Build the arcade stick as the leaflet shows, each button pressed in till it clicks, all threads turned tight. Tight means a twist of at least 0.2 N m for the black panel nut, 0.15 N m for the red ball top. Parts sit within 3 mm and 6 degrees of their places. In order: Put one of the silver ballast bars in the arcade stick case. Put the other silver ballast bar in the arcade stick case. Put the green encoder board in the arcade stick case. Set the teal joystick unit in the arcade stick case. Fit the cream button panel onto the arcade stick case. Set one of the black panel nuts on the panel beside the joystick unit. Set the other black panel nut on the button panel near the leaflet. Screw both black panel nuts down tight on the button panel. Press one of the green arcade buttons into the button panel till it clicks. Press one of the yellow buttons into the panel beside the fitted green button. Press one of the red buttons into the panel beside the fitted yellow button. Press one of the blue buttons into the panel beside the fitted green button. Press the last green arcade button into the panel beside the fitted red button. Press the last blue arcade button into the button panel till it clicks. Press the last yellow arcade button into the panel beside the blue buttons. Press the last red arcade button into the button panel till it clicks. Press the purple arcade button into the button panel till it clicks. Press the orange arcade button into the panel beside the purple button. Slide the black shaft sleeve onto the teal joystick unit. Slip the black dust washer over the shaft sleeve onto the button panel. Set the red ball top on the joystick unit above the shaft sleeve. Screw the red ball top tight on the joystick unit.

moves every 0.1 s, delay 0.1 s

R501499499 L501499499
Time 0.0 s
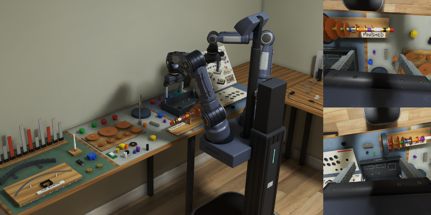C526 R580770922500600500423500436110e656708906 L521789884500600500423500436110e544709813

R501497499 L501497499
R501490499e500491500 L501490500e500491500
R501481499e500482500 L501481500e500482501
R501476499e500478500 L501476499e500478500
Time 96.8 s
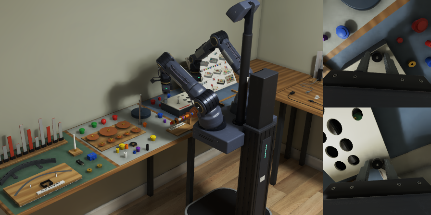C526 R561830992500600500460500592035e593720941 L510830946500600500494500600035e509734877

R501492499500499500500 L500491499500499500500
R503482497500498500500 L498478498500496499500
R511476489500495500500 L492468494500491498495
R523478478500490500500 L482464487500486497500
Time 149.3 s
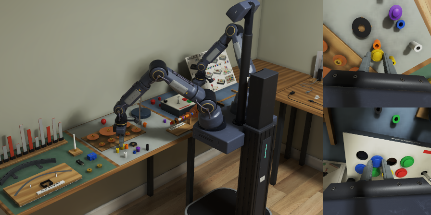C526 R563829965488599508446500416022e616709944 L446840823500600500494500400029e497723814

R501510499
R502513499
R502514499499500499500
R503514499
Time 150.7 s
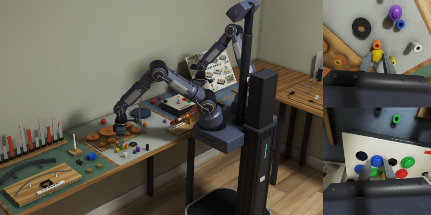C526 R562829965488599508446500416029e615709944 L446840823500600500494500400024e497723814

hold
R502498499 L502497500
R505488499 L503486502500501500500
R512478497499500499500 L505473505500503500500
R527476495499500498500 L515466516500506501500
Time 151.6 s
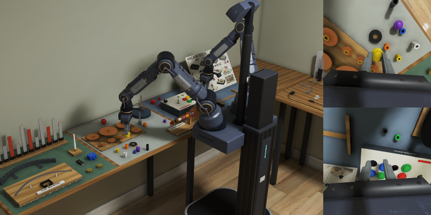C526 R579818961492600505446500416029e631701938 L455824834499600500482500402023e508711816

R555496488497500496500 L536487542500512499500
R553499489497500496500 L536489542500512499500
R550501489498500496500 L537491542500513500500
R539504491 L537493542500513500500
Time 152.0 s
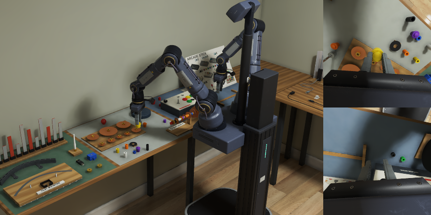C526 R602817956497600502446500416029e646697930 L470819852500600500465499406023e516704820

R527505494499500499500 L536493542500513500500
R514504497499500499500 L536494543501513499500
L537495542501513499500e500500512
R501500499 L537496542500514500500
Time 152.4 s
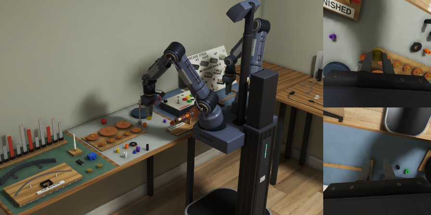C526 R614818953500600500446500416029e651696926 L486816870499600500447499415023e519702825

L537496543500514500500
L537496543500514500500
L536496542501514500500
L536497541501514500500
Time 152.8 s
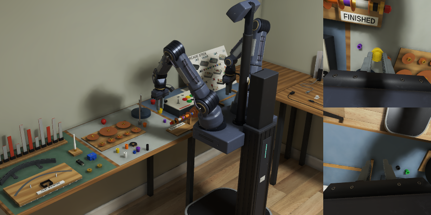C526 R615819953500600500446500416029e651696926 L502814889499600499430499428023e519703834

L537498542500515499500
L537498543500514499500
L536498542501514500500
L537499542501514500500
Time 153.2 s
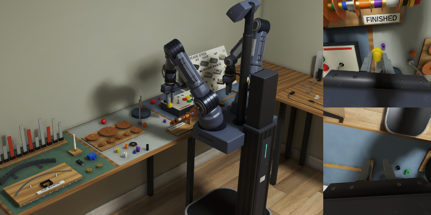C526 R615819953500600500446500416029e651696926 L518813907500600499417499444023e519705847

L537499542500514500500
L536500542500513500500e506515537
L535500542501513500500
L535501542501513500500
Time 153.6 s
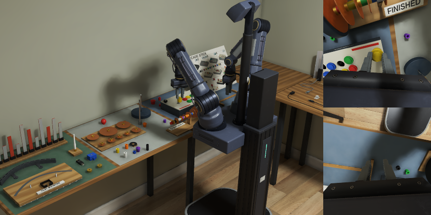C526 R615819953500600500446500416029e651696926 L534813926499600499407499463023e522710863

L536501542500513500500
L537502542500512500500
L537502542501511500500
L536503542501511500500
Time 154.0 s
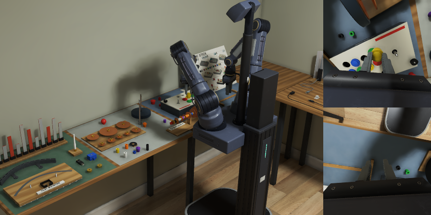C526 R615819953500600500446500416029e651696926 L550814945499600499402499481023e529718880

L535505542501511500500
L533509539501510500500
L531512535501509500500
L521515524501507500500
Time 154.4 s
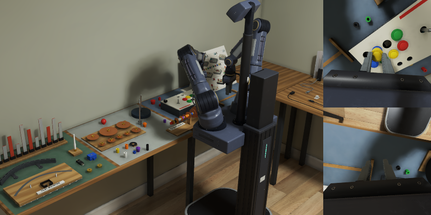C526 R615819953500600500446500416029e651696926 L565817963499600499400499498023e541730895

L511517513
L503511504501501499500
hold
L499499498500500500500
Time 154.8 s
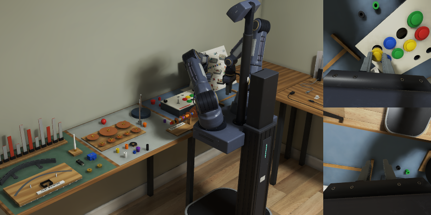C526 R615819953500600500446500416029e651696926 L572823971500600500400500504023e547738901

hold
hold
L500499497
L500500495
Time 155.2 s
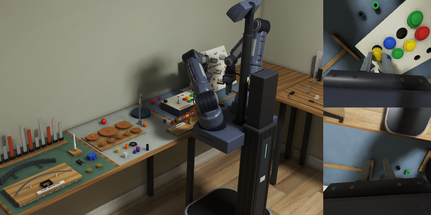C526 R615819953500600500446500416029e651696926 L571823971500600500400500504023e547738901

L499503496e495503500
L499506498
L500509499
L500509499
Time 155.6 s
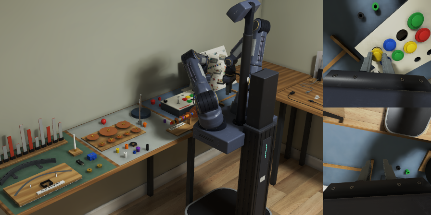C526 R615819953500600500446500416029e651696926 L571825970500600500400500504023e545739901

L500509498
L500509498
L500511498
L499513498
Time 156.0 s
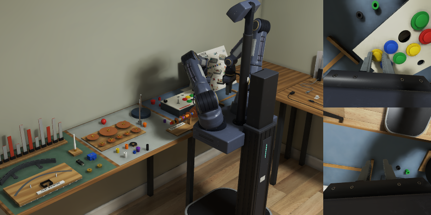C526 R615819953500600500446500416029e651696926 L571829970500600500400500504023e545741902

L499515497
L499518496
L499519496
hold
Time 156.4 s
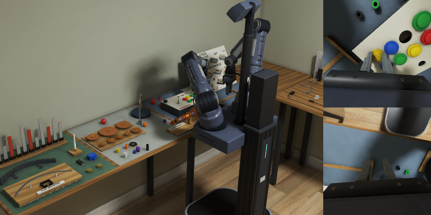C526 R615819953500600500446500416029e651696926 L571830970500600501400500504023e545741902

hold
L499511497499501500510
L499504498499501500506
L499500498
L498497498
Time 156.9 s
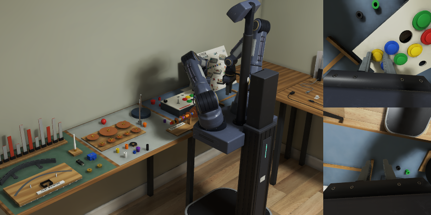C526 R615819954500600500446500416029e651696926 L572830970500600500400500505032e545741902

L496488494
R498498498 L493480488500499500489
R488496500 L485479476
R474495503501500501500 L476483464500499500500
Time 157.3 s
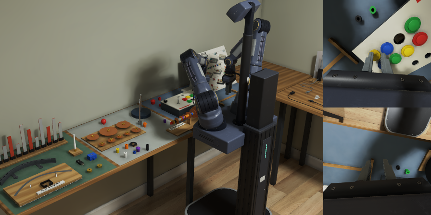C526 R614818954500600500446500416029e651696926 L569824966500600500400500504018e543737900

R459495505502500502500 L469486456500498500500
R450497506502500502500 L468490454500498500500e470472466
R447498506501500503500 L469492454500498500500e472477465
R445499507502500503500 L469493453500498500500
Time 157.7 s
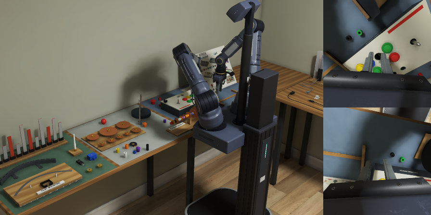C526 R596817956498600502446501416029e643697931 L556819948500600500400500502018e532723886

R445499507502500503500 L468494452499498500500
R446500507502500504500 L468496453499498500500
R446501507502500504500 L468497454500497500500
R445500507503500504500 L468497454500497500500
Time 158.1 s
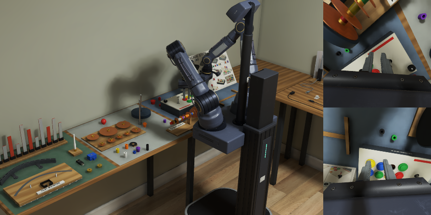C526 R572817960493600505446500416029e629702938 L542817928500600500400500498018e522714870

R446500507503500504500 L469498454499498500500
R446501507502500504500 L468499453499498500500
R447502507502500503500 L469500454500498500500
R446503508503500504500 L468500453500497500500
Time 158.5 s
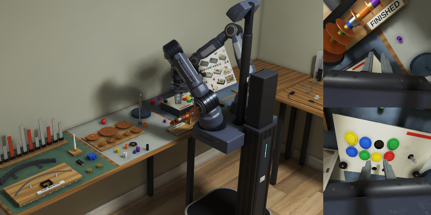C526 R548818964488599508446500416029e614707941 L527817908500600500400500495018e518708852

R447503507503500504500 L469501454499497501500
R446503508502500504500 L469501453499497501500
R445504508502500504500 L469502453500498500500
R447505508502500504500 L469502454500498500500
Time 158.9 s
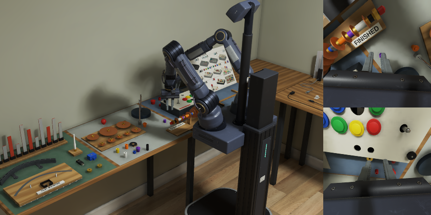C526 R524819967484598511446500416029e598717942 L514817888500600500400500491018e518703835

R446506507502500503500 L469503453499498500500
R447508508502500503500 L469503453499497500500
R449512508502500503500 L470504453500497500500
R455516507502499503500 L471504453500498501500
